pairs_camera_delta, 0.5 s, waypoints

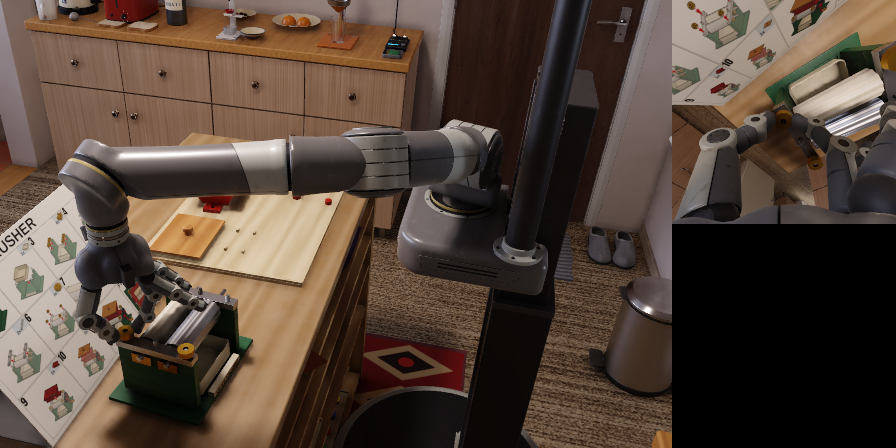R -343 166 1083, -4 85 53, 79 -30 53, 19, tips 0 -23 176, 30 122 159, 0 19 178, -30 121 160. Base. Camera 877, 4 -85 -53

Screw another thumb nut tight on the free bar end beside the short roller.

position x=+0 y=+1 z=+1 rotation rx=-1.3 ry=+29.0 rz=+18.4 grip=-14 thumb thumb_x=+0 thumb_y=+18 thumb_z=-7 index index_x=+0 index_y=+0 index_z=+0 middle middle_x=+0 middle_y=-29 middle_z=-13 ring ring_x=+0 ring_y=+1 ring_z=+0 | base forward=+0 left=+0 turn_left=+0.0
